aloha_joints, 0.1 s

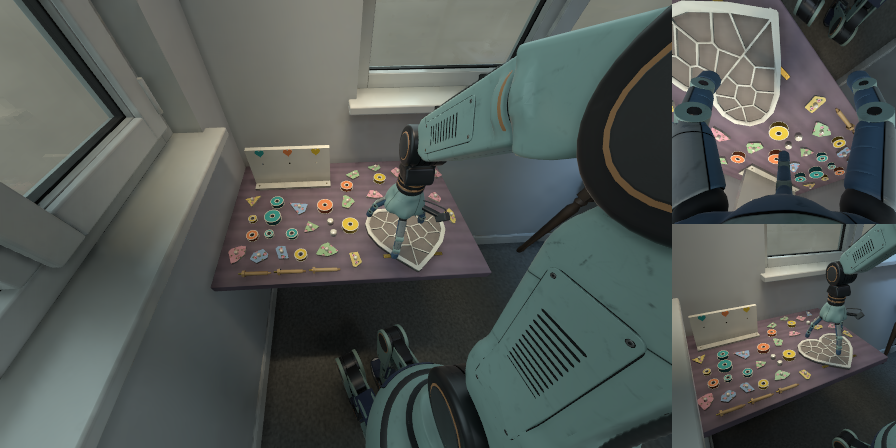R joints 16 -2 122 4 48 -108, 332 -92 146, 0 0 -100, 0 100 0, 142, tips 0 -82 147, 71 41 147, -71 41 147. Torso joints 150. Base. Camera 52 183 633, 57 -21 -79, -35 -94 0
[0.272, -0.029, 2.138, 0.073, 0.842, -1.885, 1.00, 0.000, -0.082, 0.147, 0.071, 0.041, 0.147, -0.071, 0.041, 0.147, 0.150, 0.000, 0.000, 0.000]

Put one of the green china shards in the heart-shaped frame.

[0.271, -0.028, 2.136, 0.071, 0.842, -1.885, 1.00, 0.000, -0.082, 0.147, 0.071, 0.041, 0.147, -0.071, 0.041, 0.147, 0.150, 0.030, 0.026, 0.000]
